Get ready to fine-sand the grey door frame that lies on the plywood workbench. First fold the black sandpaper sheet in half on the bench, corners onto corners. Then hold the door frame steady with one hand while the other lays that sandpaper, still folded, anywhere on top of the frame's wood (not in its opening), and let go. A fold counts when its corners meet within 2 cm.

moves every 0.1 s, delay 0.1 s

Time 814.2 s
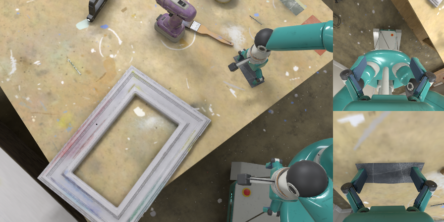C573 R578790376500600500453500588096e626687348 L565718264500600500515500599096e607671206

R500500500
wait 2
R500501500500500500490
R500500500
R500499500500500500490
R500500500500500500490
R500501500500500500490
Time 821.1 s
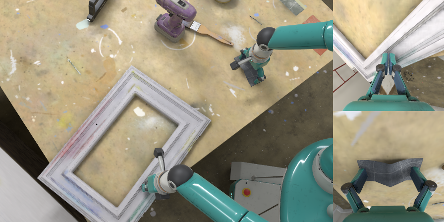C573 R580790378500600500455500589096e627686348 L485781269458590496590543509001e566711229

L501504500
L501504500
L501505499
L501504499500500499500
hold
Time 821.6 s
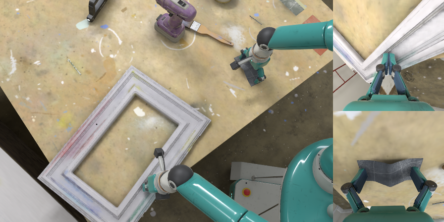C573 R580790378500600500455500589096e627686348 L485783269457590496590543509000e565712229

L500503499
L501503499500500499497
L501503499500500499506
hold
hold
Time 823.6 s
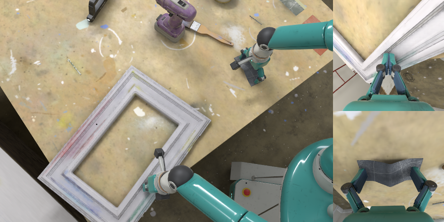C573 R580790378500600500455500589096e627686348 L485783269457590497590543508000e565712229

L501506499
R500500500500500500490 L501506499499500499506
R500501500500500500490
R500502500500500500490
R500502500500500500490
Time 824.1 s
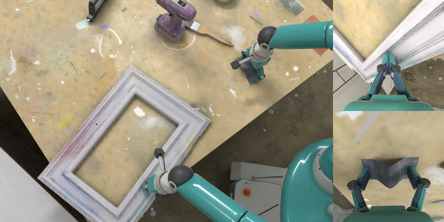C573 R580789378500600500455500589081e628686348 L485783269457590496590543508000e565712229

R500502500500500499490
R500503500500500499490
R500504500500500500490
R500505500500500500490
R500506500
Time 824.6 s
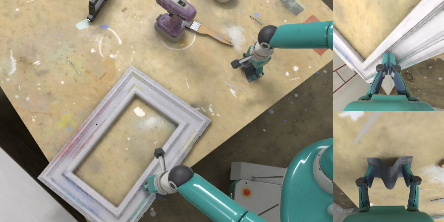C573 R580788378500600500455500589062e628685347 L485783269457590496590543508000e565712229

R499500501500500500490
R499498500 L501506499500499499497
R499498499500500500490
R500497499 L501506499500500498506
R500496500500500500496
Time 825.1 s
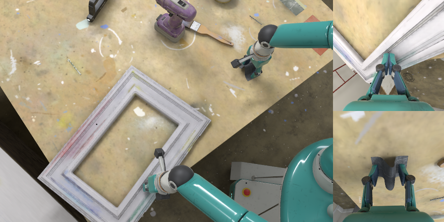C573 R580787377500600500455500589043e628685347 L485783269457590496590543509001e565712229

R500495500
R500494500
R500488500
R499480500 L502507499499500499497
R499475500
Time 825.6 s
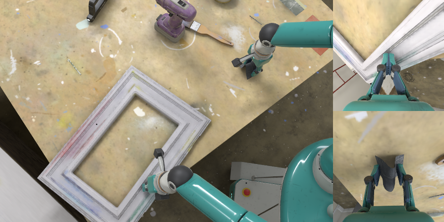C573 R580783377500600500455500589039e630684345 L485783269457590497590543509000e565712229

R500475500
R500479500
R500483500
R500490500
hold
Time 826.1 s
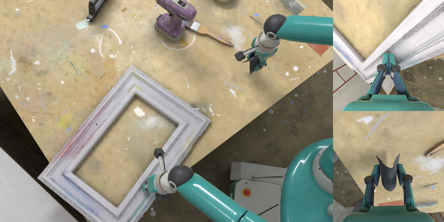C573 R580772377500600500455500589039e633680342 L485783269457590496590544508000e565712229

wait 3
R499499500
hold
hold
R490495495501498500500
R478489488501496501500
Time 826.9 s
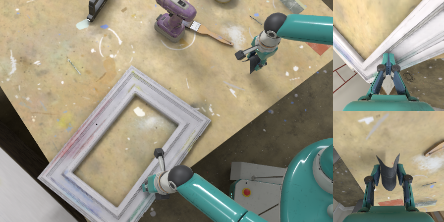C573 R579771377500600500455500589039e633680342 L485783269457590496590544508000e565712229

R468485481501494501500
R461484477501493502500
R457489474501492502500
R455495473501491502500
R455499473501491503500
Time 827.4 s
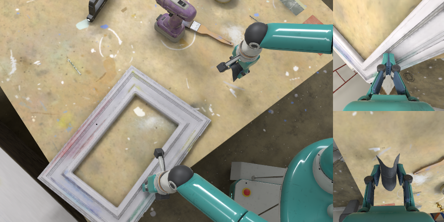C573 R559764365497600502443496582039e625681339 L485783269457590496590544508000e565712229

R455501473501491503500
R454501473501491503500 L501506499
R454501473501491503500
R455501473501491503500
R455501474501491503500
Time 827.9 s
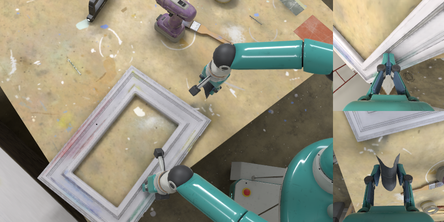C573 R534765350492600504430492571039e608687335 L485783269457590496590543508000e565712229

R455501474501491503500
R456502474501492503500
R464504479501493503500
R474508485501494502500
R485512492
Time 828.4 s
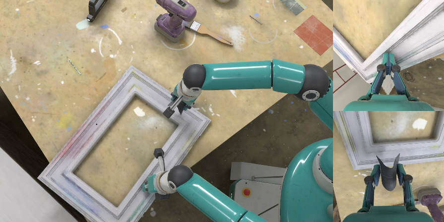C573 R512767337487599504421487559039e591698328 L485783269457590496590543508000e565712229

R493516496
R497517499
R499516500
R500510500
hold
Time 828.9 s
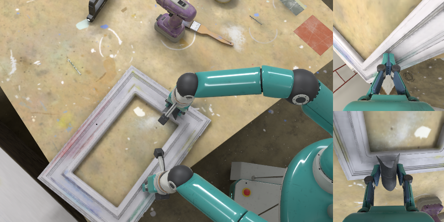C573 R509776335487599504420487558039e586702326 L485783269457590496590543508000e565712229

hold
hold
R502501503500500500515
R503504505500500500530
R502504504
R500503501500500500540
